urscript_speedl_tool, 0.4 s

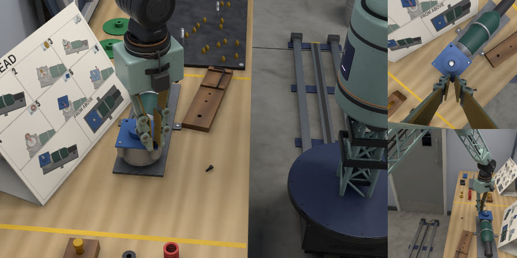R -87 784 870, 0 100 0, 87 0 49, 15. Camera 889, 0 66 75, 100 0 0

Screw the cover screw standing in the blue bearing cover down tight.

speedl(in_tool([-0.001, 0.000, 0.001, 0.01, 0.00, -1.51]), a=5)
rq_move(233)
